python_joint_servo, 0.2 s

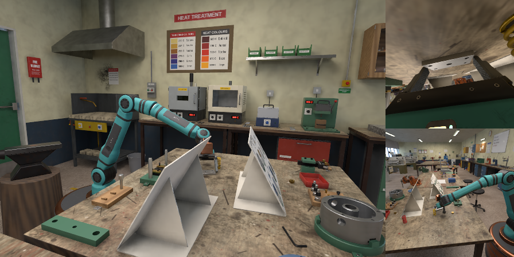R joints -4 20 94 -52 56 92, 905 -88 18, 35 -63 -70, 88 48 0, 107. Base. Camera 1287 -1185 445, -39 91 -17, 92 39 2
arm.servo_j([-0.068, 0.352, 1.644, -0.910, 0.970, 1.613])
arm.gripper.move(0.107)
base.move(0.000, 0.000, 0.000)

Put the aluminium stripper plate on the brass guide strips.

arm.servo_j([-0.067, 0.352, 1.644, -0.911, 0.970, 1.612])
arm.gripper.move(0.089)
